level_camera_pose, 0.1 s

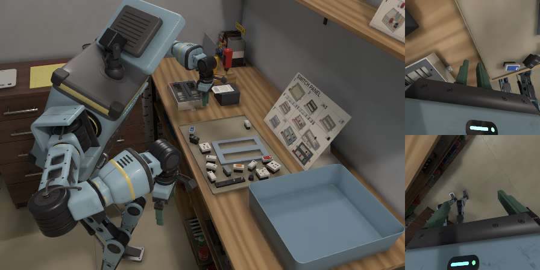R -81 833 761, 0 100 0, -21 0 -98, 110. L 49 915 1537, 1 100 1, -34 2 -94, 19. Base. Camera 1027, 2 59 81, 100 -4 0
R480708440500600500479500402110 L512729634501600501466502406019 B500500500

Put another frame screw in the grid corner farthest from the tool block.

L518729619501600501455501411019
